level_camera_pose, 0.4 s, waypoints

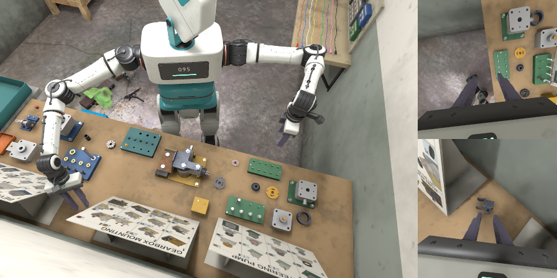R -541 1048 221, 15 90 -40, -94 1 -34, 34. L 332 877 481, 0 100 1, -26 1 -96, 60. Base. Camera 1090, 2 88 47, 100 -2 0
R365762305515590460406501466034 L583719370500600501474501404060 B500500500

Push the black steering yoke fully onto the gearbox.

R366768303515590460406500466034
